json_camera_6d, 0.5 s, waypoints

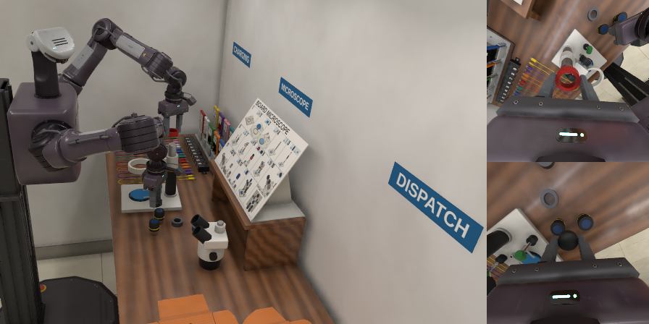R -316 139 1495, -12 88 45, -19 43 -88, 39. L -269 -119 1582, -12 88 45, -65 27 -71, 46. Base. Camera 942, 11 -89 -45
{"right": {"position": [-0.316, 0.139, 1.495], "rotation": [0.975, 0.187, -0.116, -0.188, 0.428, -0.884], "gripper": 0.039}, "left": {"position": [-0.269, -0.119, 1.582], "rotation": [0.749, 0.379, -0.544, -0.652, 0.274, -0.707], "gripper": 0.046}, "base": [0.000, 0.000, 0.000]}

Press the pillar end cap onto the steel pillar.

{"right": {"position": [-0.316, 0.140, 1.495], "rotation": [0.975, 0.187, -0.116, -0.188, 0.428, -0.884], "gripper": 0.024}, "left": {"position": [-0.271, -0.089, 1.599], "rotation": [0.750, 0.370, -0.548, -0.653, 0.280, -0.704], "gripper": 0.031}, "base": [0.000, 0.000, 0.000]}
